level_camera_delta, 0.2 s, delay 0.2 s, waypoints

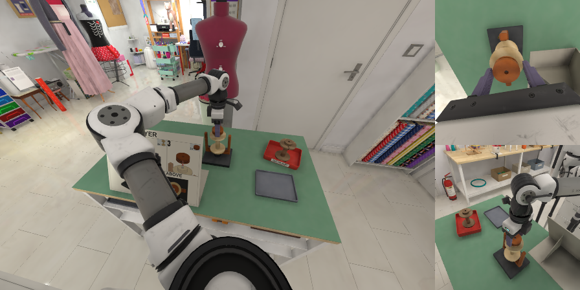R 2 416 539, 0 100 -1, -5 -1 -100, 63. Camera 612, 0 69 72, 100 0 0

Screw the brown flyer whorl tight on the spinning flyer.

R499500501500506500479
